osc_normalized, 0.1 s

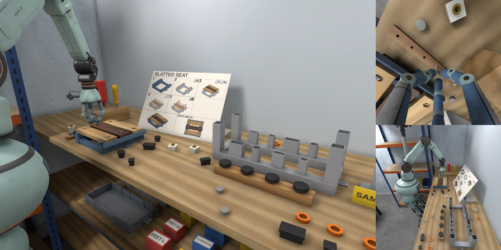R 414 266 56, 0 0 -100, 98 22 0, 11, tips 0 -14 147, 11 7 146, -12 7 146. Base. Camera -114 -726 354, 74 60 -30, 62 -78 -2

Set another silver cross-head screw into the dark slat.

[-0.005, 0.003, -0.050, 0.000, 0.000, 0.000, 0.84, 0.000, 0.000, 0.000, 0.000, 0.000, 0.000, 0.000, 0.000, 0.000, 0.000, 0.000, 0.000]
